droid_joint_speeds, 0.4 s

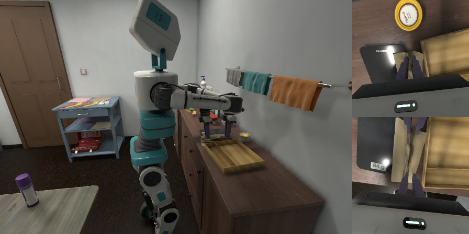R joints 82 11 -101 104 -109 81 -76, 385 11 59, 14 -1 -99, -13 -99 -1, 14. L joints 75 3 -88 59 -103 84 49, 534 4 47, 0 0 -100, -13 -99 0, 14. Torso joints 395. Base. Camera -86 -929 588, 24 91 -35, 97 -26 -2

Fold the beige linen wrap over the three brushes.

[0.06, 0.06, 0.04, 0.11, 0.05, 0.05, 0.02, 0.89, 0.03, 0.01, 0.01, 0.09, 0.01, 0.05, 0.07, 0.89, 0.000, 0.000, 0.000, 0.000]
